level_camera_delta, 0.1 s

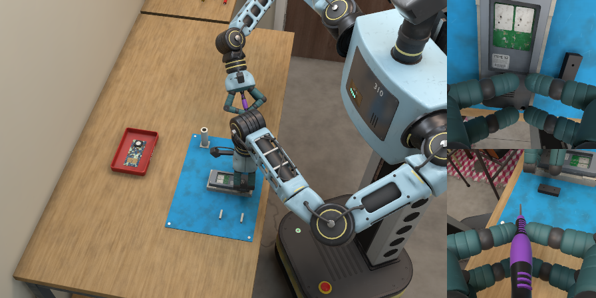R 69 1054 937, 22 66 -71, -97 13 -19, 3, tips 18 -10 107, 19 9 108, -19 5 109, -19 -4 109. L 58 1116 771, -1 100 0, 7 0 100, 4, tips 19 10 109, 19 -10 109, -19 -10 109, -19 10 109. Base. Camera 1135, 0 79 62, 100 0 0

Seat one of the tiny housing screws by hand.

R500500500500500500497t499510492i509485485m500482484r500518483 L500502500500500500501t500500501i500500501m500499500r500500500
